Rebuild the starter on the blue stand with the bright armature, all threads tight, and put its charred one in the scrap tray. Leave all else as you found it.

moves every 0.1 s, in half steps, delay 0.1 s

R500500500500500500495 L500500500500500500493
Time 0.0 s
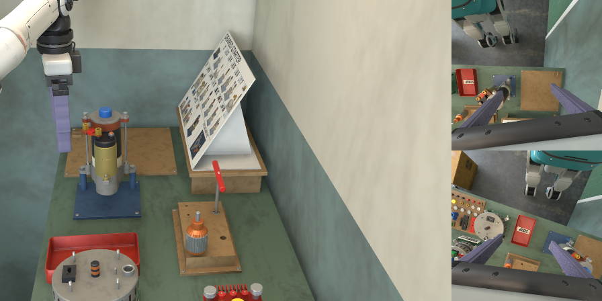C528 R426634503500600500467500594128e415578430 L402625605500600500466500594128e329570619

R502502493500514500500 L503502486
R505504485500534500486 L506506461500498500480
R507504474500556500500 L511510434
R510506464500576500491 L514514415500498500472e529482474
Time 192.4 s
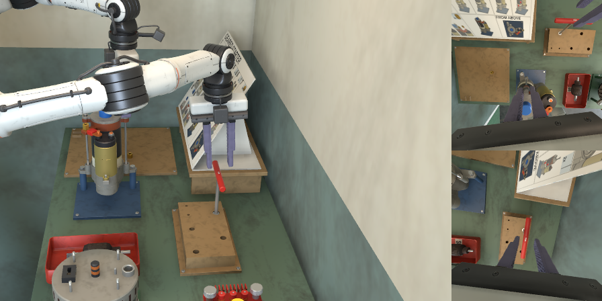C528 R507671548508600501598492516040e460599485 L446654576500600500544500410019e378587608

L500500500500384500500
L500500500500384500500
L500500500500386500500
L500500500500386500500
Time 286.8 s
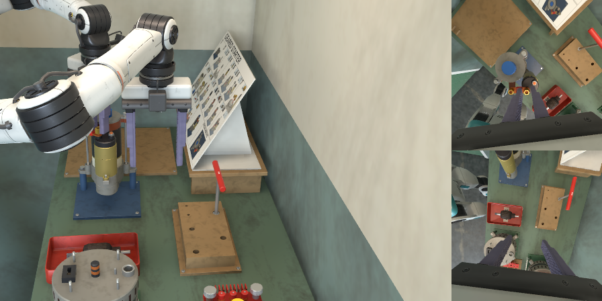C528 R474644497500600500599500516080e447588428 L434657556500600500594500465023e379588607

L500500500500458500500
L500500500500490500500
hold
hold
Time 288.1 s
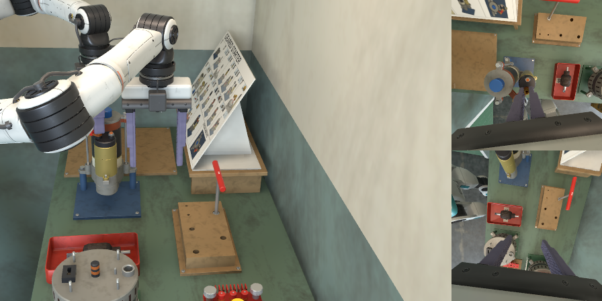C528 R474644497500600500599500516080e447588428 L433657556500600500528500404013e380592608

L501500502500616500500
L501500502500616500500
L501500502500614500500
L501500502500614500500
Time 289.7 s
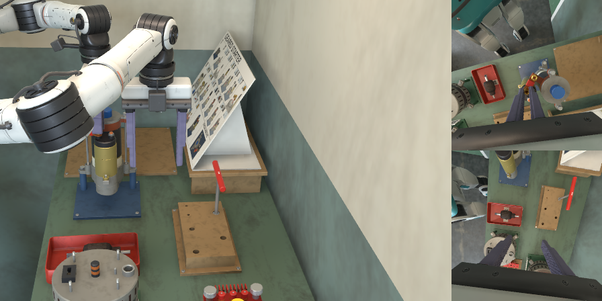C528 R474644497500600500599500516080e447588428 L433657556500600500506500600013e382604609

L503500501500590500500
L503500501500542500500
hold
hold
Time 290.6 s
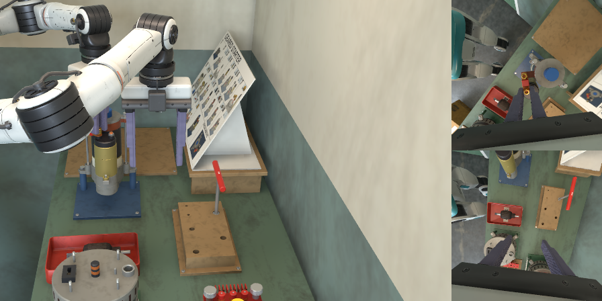C528 R474644497500600500599500516080e447588428 L434657556500600500555500583023e383605609

L499500498500450500500
L499500498500408500500
L500500500500390500500
L500500500502386499500
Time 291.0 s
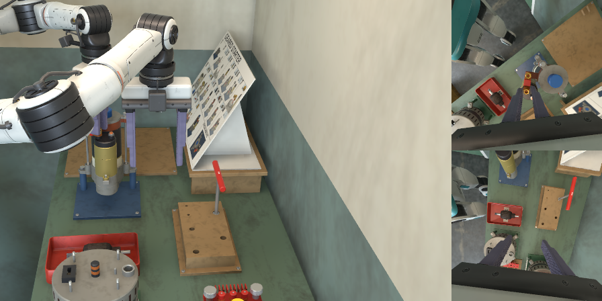C528 R474644497500600500599500516080e447588428 L434657556500600500522500598023e383604609

L500500500500384500500e496484501
L499500498500384500500
L498500501500384500500
L500500500500386500500
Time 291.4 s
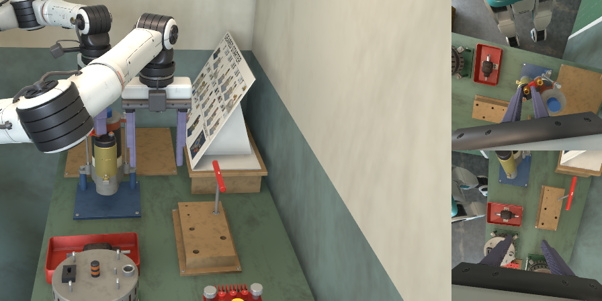C528 R474644497500600500599500516080e447588428 L434657556500600500439500579023e382601609

L500500500500386500500
L500500500499384498500
L500500500499384498500
L500500500500386500500
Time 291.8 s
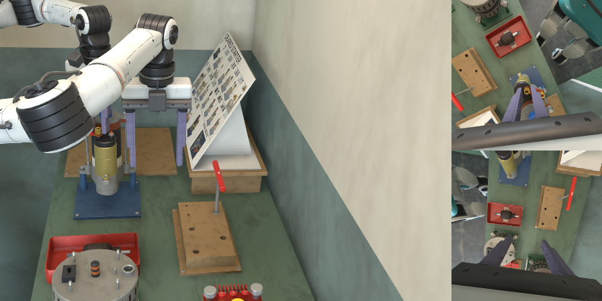C528 R474644497500600500599500516080e447588428 L434657556500600500400500505023e381599609

L500500500500386500500
L500500500500384500500
L500500500500384500500
L500500500500384500500
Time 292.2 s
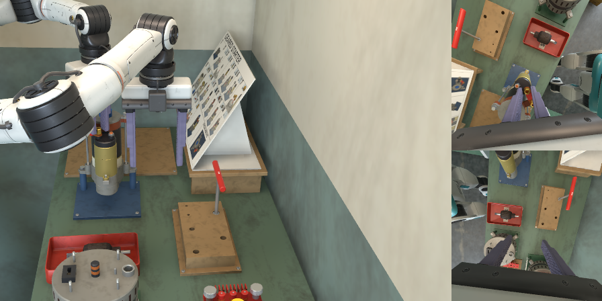C528 R474644497500600500599500516080e447588428 L433657556500600500432500427023e381597609

L500500500499386498500
L500500500500386500500
L500500500500384500500e494478496
L500500500500384500500
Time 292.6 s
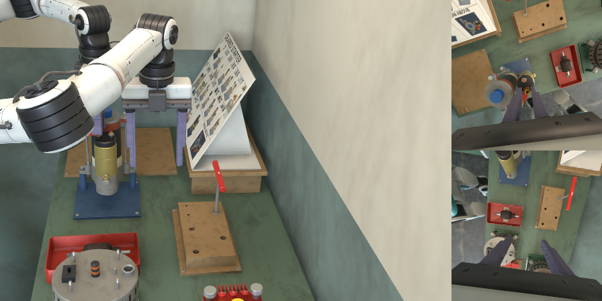C528 R474644497500600500599500516080e447588428 L433657556500600500512500401023e380594609

L499500498500386500500
L500500500500386500500
L500500500500384500500
L500500500500392500477
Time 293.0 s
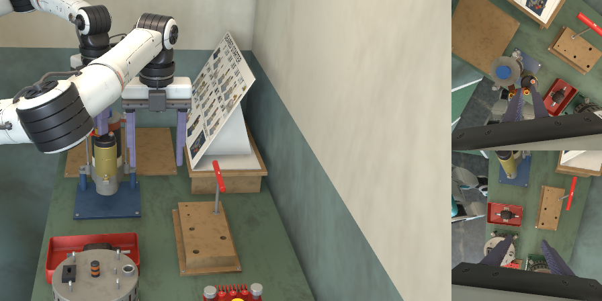C528 R474644497500600500599500516080e447588428 L434657556500600500584500446023e379589607

L500500500500434500500
L500498500500476500500
hold
hold
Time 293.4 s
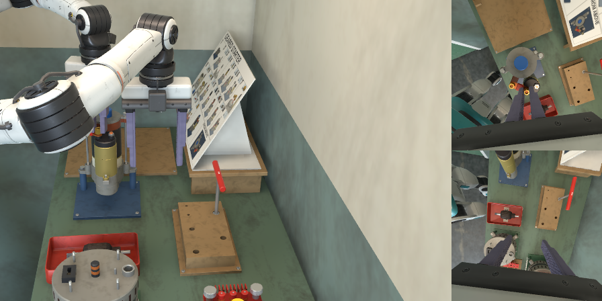C528 R474644497500600500599500516080e447588428 L433657556500600500600500495013e378586607

hold
L500500500500510500500
L500500500500550500500
L500500500500592500500
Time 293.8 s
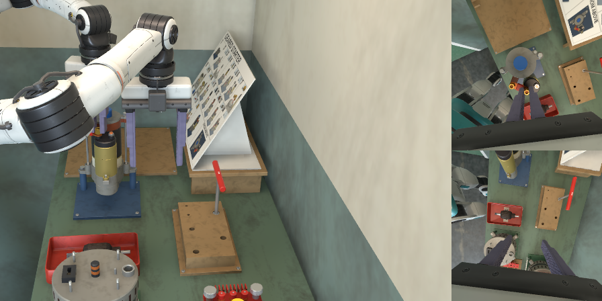C528 R474644497500600500599500516080e447588428 L433657556500600500599500487013e378587607

L500500500500610500500
L500500500500614500500
L500500500500616500500
L500500500500616500500
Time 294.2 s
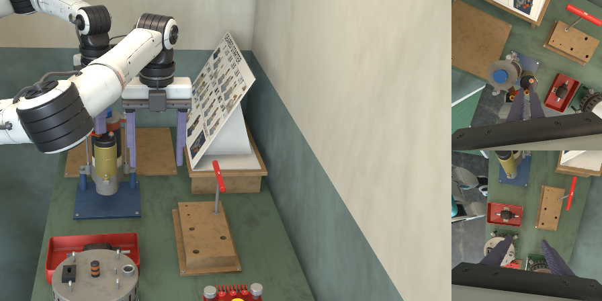C528 R474644497500600500599500516080e447588428 L434657556500600500558500418013e379591608

L500500500500614500500
L500500500500614500500
L500500500500616500500
L501500502500616500500
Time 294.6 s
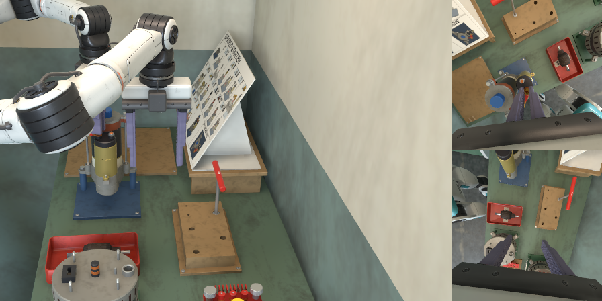C528 R474644497500600500599500516080e447588428 L434657556500600500475500403013e380595609

L501500502500616500500
L501500502500614500500
L501500502500614500500
L501500502500616500500
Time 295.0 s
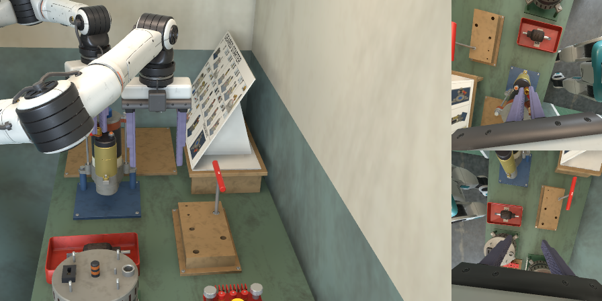C528 R474644497500600500599500516080e447588428 L433657555500600500410500457013e381598609

L501500502500616500500
L501500502500614500500
L501500502500614500500
L501500502500616500500
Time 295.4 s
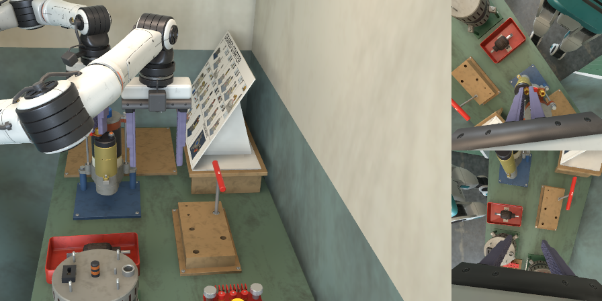C528 R474644497500600500599500516080e447588428 L433657555500600500409500542013e382601609

L501500502500616500500
L501500502500616500500
L503500501500614500500
L503500501500614500500
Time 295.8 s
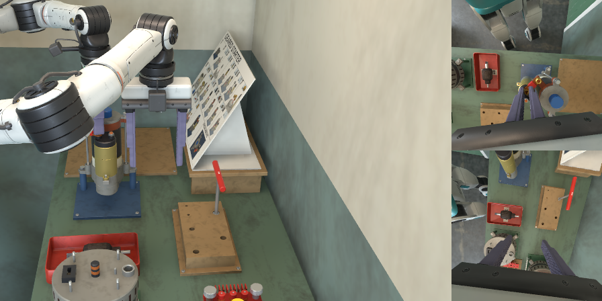C528 R474644497500600500599500516080e447588428 L433657556500600500474500597013e382603609

L503500501500616500500
L503500501500608500500
L503500501500566500500
L503500501502524499500
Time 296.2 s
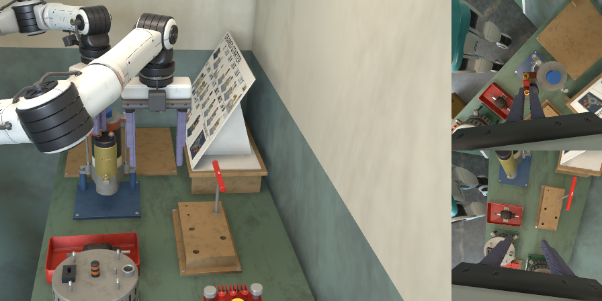C528 R474644497500600500599500516080e447588428 L433657556500600500551500586013e382605609

hold
hold
L503500501500498500510
hold
hold
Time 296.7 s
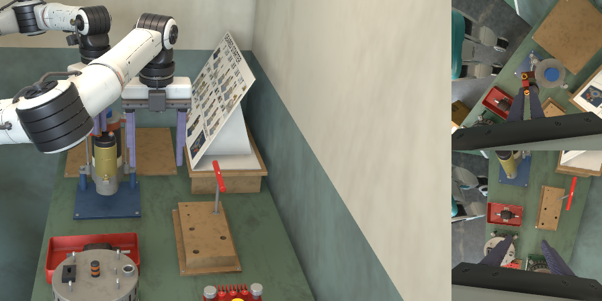C528 R474644497500600500599500516080e447588428 L433657556500600500555500583013e383605609

hold
L499500498500492500500
L499500498500452500500
L500500500500408500500
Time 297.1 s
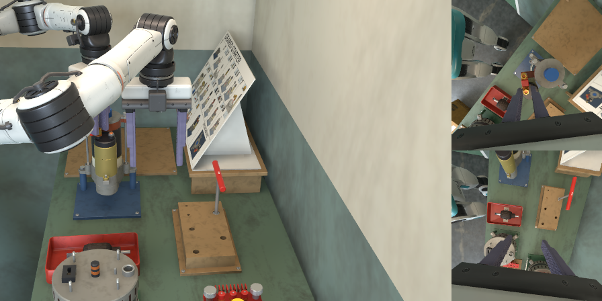C528 R474644497500600500599500516080e447588428 L434657556500600500553500585023e383605609

L500500500500388500500
L500500500500384500500
L500500500500384500500e496484501
L500500500500386500500
